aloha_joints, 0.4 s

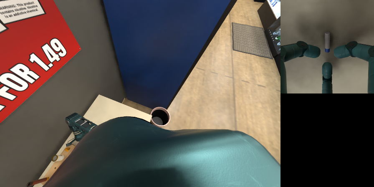R joints -42 26 55 32 -106 53, 333 299 13, 0 0 -100, 99 -17 0, 27, tips 0 -22 137, 19 11 136, -18 11 137. Torso joints 828. Base. Camera 92 -25 856, 46 -19 -87, -38 -93 0
[-0.726, 0.449, 0.962, 0.551, -1.853, 0.931, 0.18, 0.000, -0.022, 0.137, 0.019, 0.011, 0.136, -0.018, 0.011, 0.137, 0.828, 0.000, 0.000, 0.000]

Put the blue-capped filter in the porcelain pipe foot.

[-0.725, 0.466, 0.893, 0.543, -1.809, 0.903, 0.18, 0.000, -0.022, 0.137, 0.019, 0.011, 0.136, -0.018, 0.011, 0.137, 0.828, 0.000, 0.000, 0.000]
